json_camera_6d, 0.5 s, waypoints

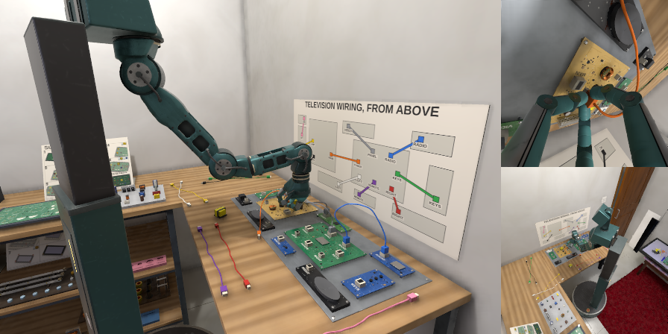R 150 145 1028, -18 60 78, -33 -78 53, 9, tips 0 -4 149, 15 9 151, -15 9 151. Base. Camera 1294, -5 -96 -28
{"arm": {"position": [0.150, 0.145, 1.028], "rotation": [-0.926, 0.163, -0.341, -0.332, -0.781, 0.529], "gripper": 0.009, "thumb": [0.000, -0.004, 0.149], "index": [0.015, 0.009, 0.151], "middle": [-0.015, 0.009, 0.151]}, "base": [0.000, 0.000, 0.000]}

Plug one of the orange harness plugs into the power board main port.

{"arm": {"position": [0.150, 0.152, 1.031], "rotation": [-0.933, 0.156, -0.325, -0.316, -0.789, 0.526], "gripper": 0.013, "thumb": [0.000, -0.004, 0.149], "index": [-0.017, -0.010, 0.126], "middle": [0.018, -0.010, 0.125]}, "base": [0.000, 0.000, 0.001]}
